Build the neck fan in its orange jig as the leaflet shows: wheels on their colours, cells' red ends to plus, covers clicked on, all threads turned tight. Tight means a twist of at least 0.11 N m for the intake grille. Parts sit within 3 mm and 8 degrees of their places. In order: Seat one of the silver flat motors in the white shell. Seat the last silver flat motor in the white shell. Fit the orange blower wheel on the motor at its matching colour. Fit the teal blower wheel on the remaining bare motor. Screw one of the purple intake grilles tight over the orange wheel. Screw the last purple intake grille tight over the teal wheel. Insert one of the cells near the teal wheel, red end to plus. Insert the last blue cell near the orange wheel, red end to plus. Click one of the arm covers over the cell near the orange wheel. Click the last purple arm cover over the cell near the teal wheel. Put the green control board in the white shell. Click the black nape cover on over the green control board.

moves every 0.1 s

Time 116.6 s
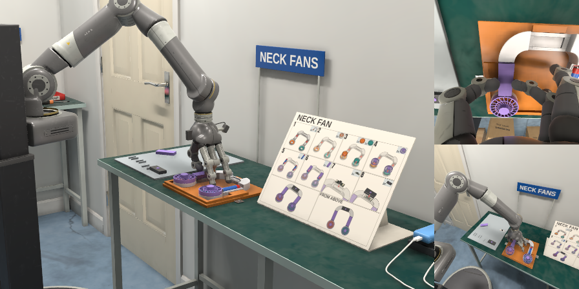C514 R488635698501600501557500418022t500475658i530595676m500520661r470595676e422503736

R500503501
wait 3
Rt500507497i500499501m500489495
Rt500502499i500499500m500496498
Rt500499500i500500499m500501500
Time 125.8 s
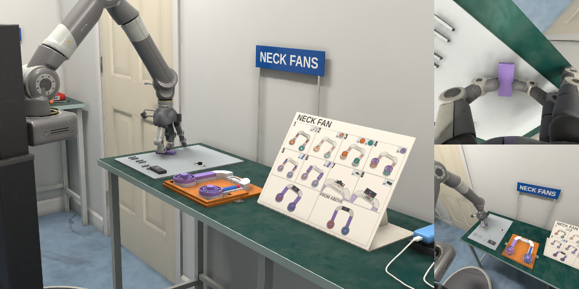C514 R449639786500600501532499595022t500475658i530613667m500520660r470612667e398490756

R500477500i500497502m500489495r500495503
R501471498t500508496i500495503m500488495r500495503
R504471492499499500500i500494504m500487494r500495503
R508476484499497500500t500509496r500494503
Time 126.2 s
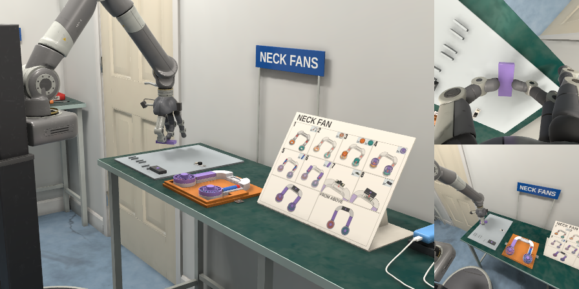C514 R450628785500600501532499595022t500475658i530609669m500520660r470607670e393484751

R514486473500494500500i500494503m500486493r500494503
R520495461500491501500t500510495r500494503
R525499453500489501500i500496502r500494503
R527500449500488500500i500495503r500494503
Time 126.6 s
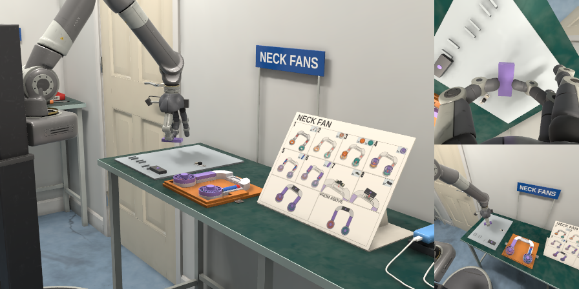C514 R458623768500600500519500598022t500475658i530601673m500520660r470600674e396482742

R527500447499488500500i500494503
R527500447499488500500
R528500447500488500500
R527500447500489499500e515506479
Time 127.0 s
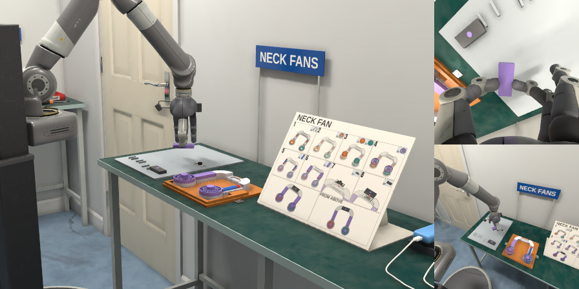C514 R469623748500600500502500600022t500475658i530596676m500520660r470596676e403483730

R527500447499489499500
R527500448499488500500
R528500447500488500500
R528500446500488499500
